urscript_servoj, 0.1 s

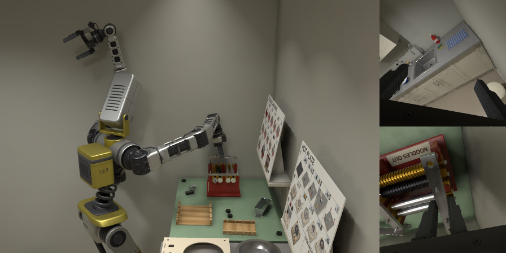R joints 103 13 -100 53 -89 90 -97, 608 -134 1034, 16 -16 -97, 69 72 0, 17. L joints 150 -9 12 43 14 104 120, -21 277 1624, -78 47 -42, 59 31 -75, 110. Torso joints 407. Base. Camera -745 -1627 1806, 58 76 -29, 79 -61 -1
servoj([1.7933, 0.2193, -1.7452, 0.9180, -1.5533, 1.5767, -1.7014]) # right
rq_move(215) # right
servoj([2.6193, -0.1581, 0.2033, 0.7438, 0.2502, 1.8174, 2.0862]) # left
rq_move(0) # left
set_torso([0.407])
set_base([0.000, 0.000, 0.0000])

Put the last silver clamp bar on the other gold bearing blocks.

servoj([1.7763, 0.1962, -1.7461, 0.8795, -1.5694, 1.5455, -1.7695]) # right
rq_move(255) # right
servoj([2.6192, -0.1582, 0.2030, 0.7448, 0.2498, 1.8163, 2.0858]) # left
